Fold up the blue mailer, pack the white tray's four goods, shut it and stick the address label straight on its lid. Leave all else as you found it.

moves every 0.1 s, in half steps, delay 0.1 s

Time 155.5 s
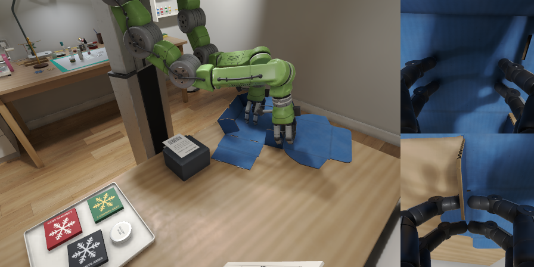C536 R572633405523596488547500588003t519489631i518508631m482507631r482493631e484575435 L555640459500600499547501588079t518547646i518452646m482452647r482548646e504588516

Rt500500499i500499499m500498499r500502499 Lr500490502
Rt500503497i500493496m500493495r500508495 Lt500501501
Rt500507494i500488491m500487490r500513490
R499498498t500511493i500484489m500483488r500517488 Lm500499500
R487486506499500498500t500510493i500486490 Lm500499500
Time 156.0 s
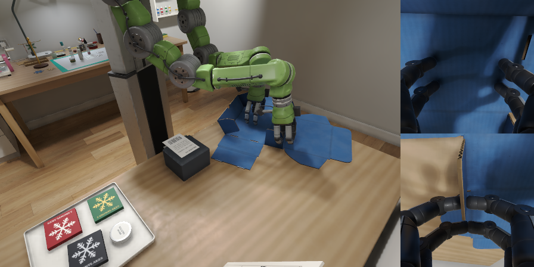C536 R572633405523596488547500588000t519491630i518505630m482506630r482495631e484575435 L555640459501600499547500589080t518548647i518452646m482453647r482548646e504588516

R473472513497500495500t500510494i500485490m500483489
R463470520495500494500 Li500500502
R457474522496500495500 Lr500491502
R454480524497500495500t500510493i500484489
R451488523497500495500
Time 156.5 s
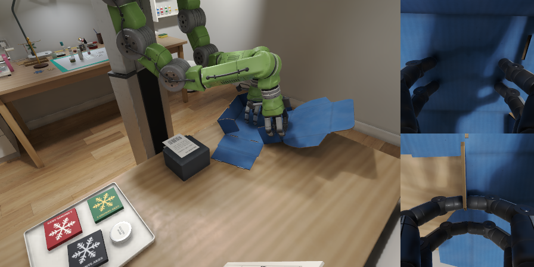C536 R564627409529595485547500589000t519492631i518506631m482505630r482495630e475579439 L555640459500600499547500588080t518548647i518452647m482452647r482548647e504588516

R450498526497500495500 Li500500501
R450506526497500495500
R452514525496500495500 Lr500491501
R456522523496500497500
R463528520498500496500
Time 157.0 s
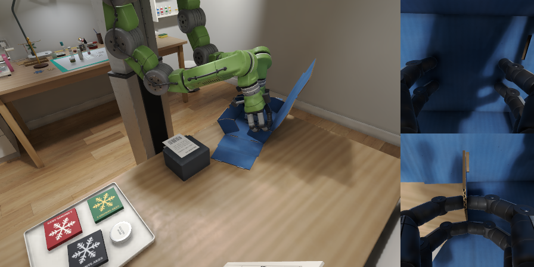C536 R553626415534592482546500589000t519492631i518506631m482505630r482495630e459585444 L554640459501600499547500588080t518548647i518452647m482452647r482548647e504588516

R472530516
R482526509
R491522504502500504500
Ri500483487r500517491
Li500501501
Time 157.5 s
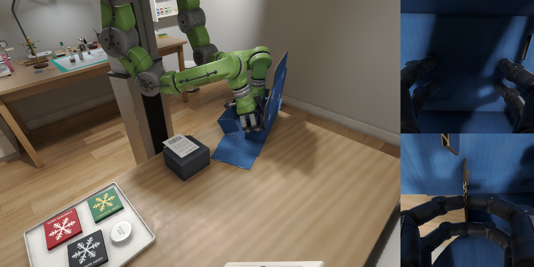C536 R548629417538590480546500589000t519492631i518505631m482505629r482495629e451587446 L555640459501600499547500588080t518548647i518452647m482452647r482547647e504588516

L497518504t500498499i500503500m500503500r500493500
L498486505t500492495i500508495m500509494r500491494
L499446507t500489490i500512490m500512489r500488489
L504412509t500489487i500513485m500513485r500489485
L507412519t500489489i500511489m500511490r500490490
L518432538t500492494i500503494m500503495r500497495
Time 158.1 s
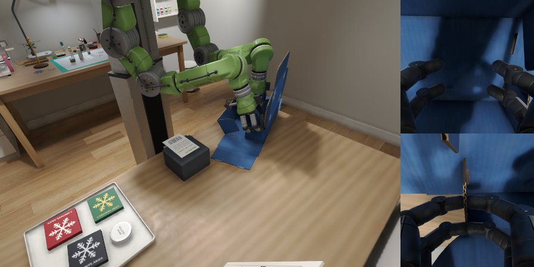C536 R548629417538590480546500589000t519492631i518505631m482505629r482495629e451587446 L555631461500600500547500588055t518536637i518465637m482466636r482534636e504587516

L531456556i500503498m500503498r500497498
L540480574t500498502m500505498r500495498
L541492578t500499505i500512495m500515495r500486495
L527498552t500506502i500502500m500501500r500499500
Lt500500497r500504502
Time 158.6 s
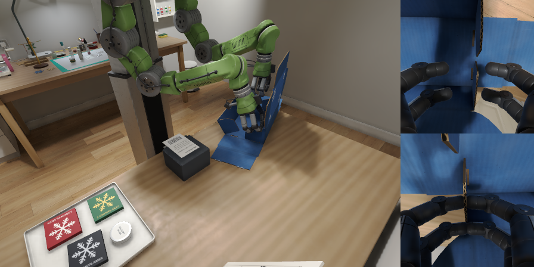C536 R548629417538590480546500589000t519492631i518505631m482505629r482494629e451587446 L563620476500600499547501588039t519528634i518473630m482476629r482524629e506584521

Lm500493502r500507502
Ri500483487r500516492 L497500499
L498504501t500499499r500501500
L500522500500498500500
L499540498500496500500
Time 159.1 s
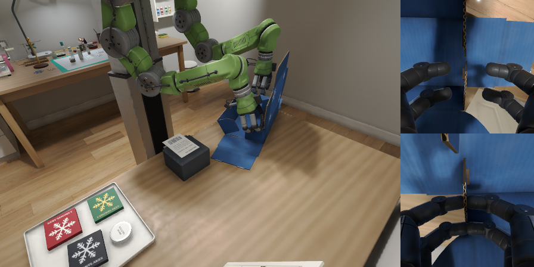C536 R548629417538590480546500589000t519492631i518505631m482505629r482495629e451587446 L564621478500600500547500588040t518528631i518473631m482473630r482528630e506584521

L499550498
L499552498
L496550497
L496544497
L496526497
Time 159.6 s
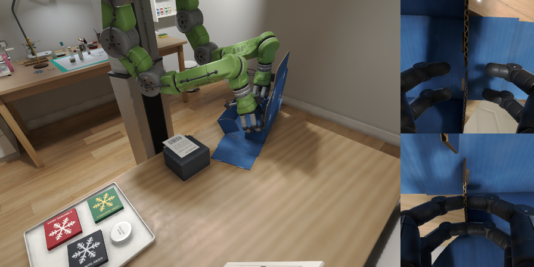C536 R548629417538590480546500589000t519492631i518505631m482505629r482494629e451587446 L564633478499600500546500589040t518528631i518473631m482472630r482528630e504588522

L499508498
L500500500
Lt500496500i500503500m500502500r500497500
Lt500494500i500505500m500504500r500495500
Ri500483486r500516493 Li500505500m500504500r500495500
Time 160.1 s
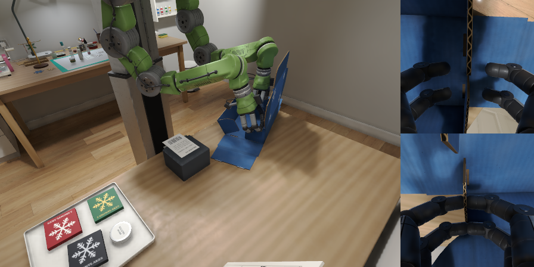C536 R548629417538590480546500589000t519492631i518505631m482505629r482494629e451587446 L563636477500600500546500589038t518527631i518473631m482473630r482527630e504589523

Li500505500m500504501r500495500
Lt500499500i500505500m500504501r500495500
Lt500498500i500505500m500505500r500495500
Lt500497500i500505500m500505500r500495500
Lt500497500i500505500m500505500r500495500
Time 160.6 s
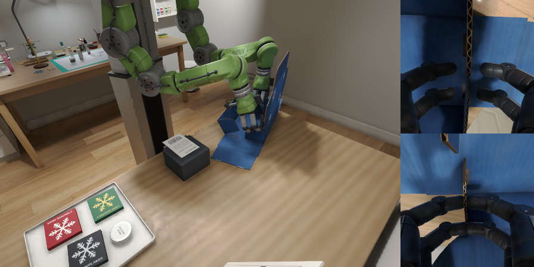C536 R548629417538590480546500589000t519492631i518505631m482505629r482494629e451587446 L563636477500600500546500589025t518521631i518481631m482479631r482519630e504589523

Lt500496500i500505500m500505500r500495500
Lt500496500i500505500m500505500r500495500
Lt500496500i500505500m500505500r500495500
Lt500496500i500505500m500505500r500495500
Lt500496500i500505500m500505500r500495500
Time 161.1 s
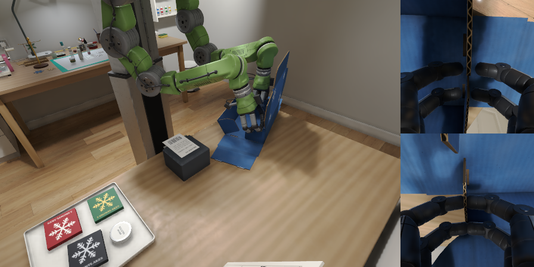C536 R548629417538590480546500589000t519492631i518505631m482505629r482494629e451587446 L563636477500600500546500589012t518516631i518488631m482486631r482512630e504589523

Ri500482485r500515494 Lt500496500i500505500m500505500r500495500
Lt500495500i500505500m500505500r500495500
Lt500495500m500501500r500499500
Lt500500499i500501499m500502499r500498499
Lt500498497i500505496m500506496r500494496
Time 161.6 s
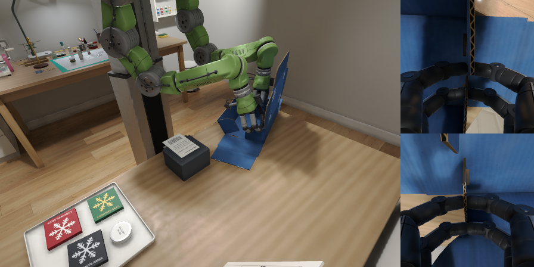C536 R548629417538590480546500589000t519492631i518505631m482505629r482494629e451587446 L563636477500600500546500589000t518510631i518494631m482491632r482507631e504589523

Lt500496496i500509494m500510494r500490494
Lt500494496i500510493m500511493r500489493
L500500500i500509495r500490494
L501510497
L505522496
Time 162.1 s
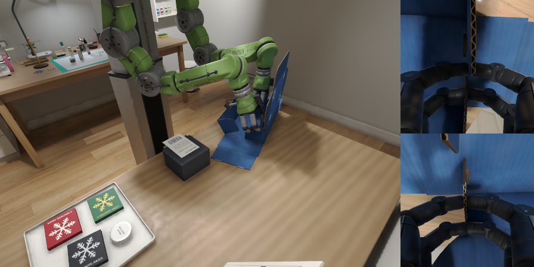C536 R548629417538590480546500589000t519492631i518505631m482505629r482494629e451587446 L563637477500600500546500589000t518510630i518495630m482492630r482506630e504589523

L506530495
L505536497
L504540498
L502540499
Rt500511492i500482484r500515495 L498540501
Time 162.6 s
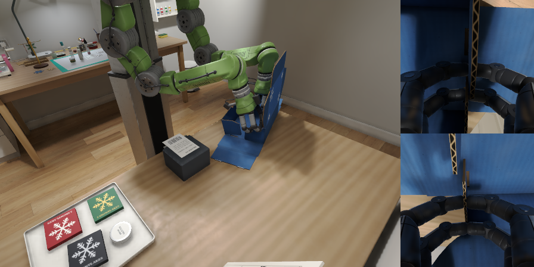C536 R548629418538590480546500589000t519492631i518505631m482505628r482494629e450587447 L565641476501600499546500589000t518509629i518496629m482492629r482507629e504589522

L495536503t500495498m500510496
L493528503
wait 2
Rt500506496i500490492m500491496r500508498
R500516500t499500500i500499500m500499500r500501500
R500514500t500499500i500501500m500501500r500499500
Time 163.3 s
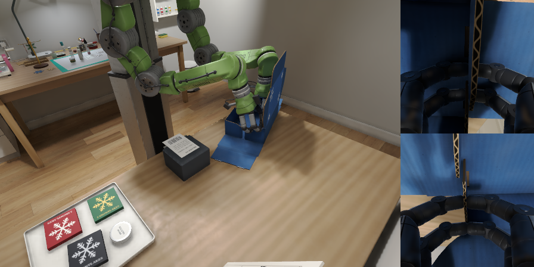C536 R548629418538590480546500589000t519491632i518505631m482505628r482494629e450587447 L566645475501600499546500589000t518509629i518496629m482492629r482507629e505589522

R499512498t500498500i500502500 L494520505
R499506498t500498499i500502499m500502501r500498501
R497496499t500498499i500503499m500503501r500497501
R497468499t500493499i500510499m500508501r500490502
R496442497t500488500i500514500m500514501r500485502
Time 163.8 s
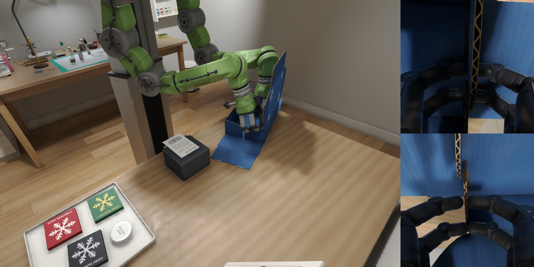C536 R547629418536591481546500589004t518488631i518508631m482508629r482493628e451587446 L566645475501600499546500589000t518509629i518496629m482492629r482507629e504590522

R487438491507500506500t500485500i500518500m500518502r500482502
R473454484513498514500t500489500i500514500m500515501r500486501
R459478473520496519500m500509501
R447502463526494521500r500496500
R445524453527496520500
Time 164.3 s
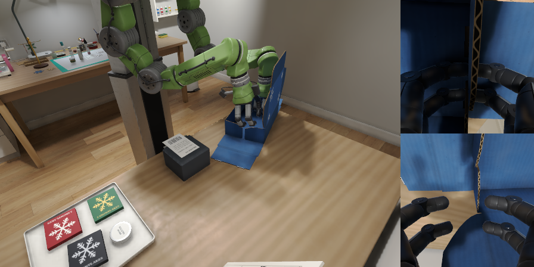C536 R540617414528596492545494589042t518471631i518529631m482528630r482472631e454583444 L566645475501600499546500589000t518509629i518496629m482492629r482507629e504590522

R447542448525496519500
R450558442521498517500
R455568437519498513500
R458572434519500511500
R459568437518500509500
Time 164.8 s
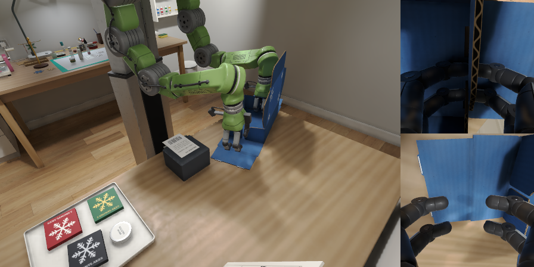C536 R526631399515598513544482588043t518471631i518529631m482529631r482471631e456582437 L566645475501600499546500589000t518509629i518496629m482492629r482507629e504590522

R472542460510500506500
hold
R500500500498500501500 L494520505
hold
hold
